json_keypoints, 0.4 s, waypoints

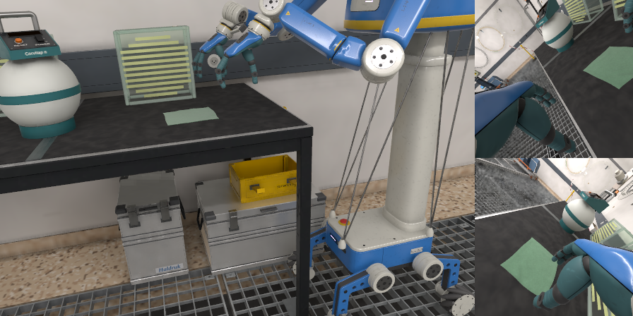R 589 -220 973, 0 4 -100, 100 3 0, 78, tips 16 1 125, 21 93 126, 4 97 125. L 563 61 985, -1 -4 -100, -100 0 1, 82, tips 15 2 125, 21 -93 126, 4 -96 125. Base. Camera 818 1095 1172, -21 -90 -37, -97 25 -6
{"right": {"points": [589.6, -225.4, 1093.2, 539.9, -221.6, 973.5, 638.3, -219.1, 973.2], "thumb": [15.5, 1.3, 124.9], "index": [20.8, 93.0, 126.3], "middle": [4.2, 96.5, 125.2]}, "left": {"points": [563.6, 65.7, 1104.9, 511.9, 60.8, 985.3, 613.6, 61.1, 984.6], "thumb": [15.5, 2.1, 125.1], "index": [21.0, -93.1, 125.7], "middle": [4.2, -96.1, 125.1]}, "base": [0.0, 0.0, 0.000]}

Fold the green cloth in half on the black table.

{"right": {"points": [643.7, -254.8, 1093.8, 600.9, -247.3, 974.4, 684.8, -243.7, 974.1], "thumb": [14.6, 8.1, 124.4], "index": [20.8, 86.0, 125.3], "middle": [4.2, 85.2, 125.3]}, "left": {"points": [619.0, -17.7, 1100.5, 575.2, -26.2, 980.9, 662.7, -26.0, 980.8], "thumb": [15.5, -4.7, 124.7], "index": [21.0, -85.7, 125.4], "middle": [4.3, -87.8, 125.2]}}
